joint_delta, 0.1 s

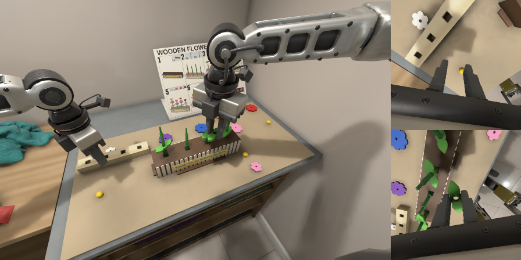R joints 109 39 -105 112 -77 83 -60, 395 -133 995, 0 0 -100, -76 -65 0, 20. L joints 101 46 -108 107 94 -78 9, 430 188 932, 0 0 -100, -78 -63 0, 29. Torso joints 408. Base. Head -13 44. Camera 120 -18 1285, 70 -16 -69, -22 -98 0

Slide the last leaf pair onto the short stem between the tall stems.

R524440524424543528488480 L498500499499498502500500 T502 B500500500 E500500
